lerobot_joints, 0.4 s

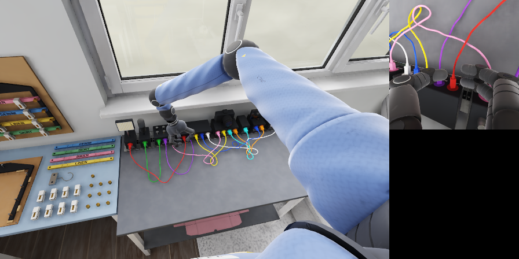R joints 82 12 -126 69 -69 1 63, 812 -128 61, -8 -32 -94, 4 95 -32, 26, tips 0 -25 159, 15 23 160, -15 24 159. Torso joints 893. Base. Head -16 49. Camera 135 41 961, 63 -21 -75, -28 -96 4
{"j1.pos": 82.2, "j2.pos": 12.1, "j3.pos": -125.6, "j4.pos": 69.1, "j5.pos": -69.0, "j6.pos": 0.9, "j7.pos": 63.4, "grip.pos": 17, "thumb_x.pos": 0.0, "thumb_y.pos": -24.9, "thumb_z.pos": 158.5, "index_x.pos": 15.2, "index_y.pos": 23.0, "index_z.pos": 160.0, "middle_x.pos": -15.2, "middle_y.pos": 24.2, "middle_z.pos": 159.2, "t1.pos": 892.7, "forward.pos": 0.0, "left.pos": 0.0, "turn_left.pos": 0.0, "pan.pos": -16.3, "tilt.pos": 48.8}

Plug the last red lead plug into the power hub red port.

{"j1.pos": 87.1, "j2.pos": 21.6, "j3.pos": -122.2, "j4.pos": 91.0, "j5.pos": -68.8, "j6.pos": -3.9, "j7.pos": 73.4, "grip.pos": 16, "thumb_x.pos": 0.0, "thumb_y.pos": -23.8, "thumb_z.pos": 158.6, "index_x.pos": 15.2, "index_y.pos": 23.0, "index_z.pos": 159.8, "middle_x.pos": -15.2, "middle_y.pos": 23.3, "middle_z.pos": 160.5, "t1.pos": 891.7, "forward.pos": 0.0, "left.pos": 0.1, "turn_left.pos": 0.0, "pan.pos": -16.3, "tilt.pos": 48.8}
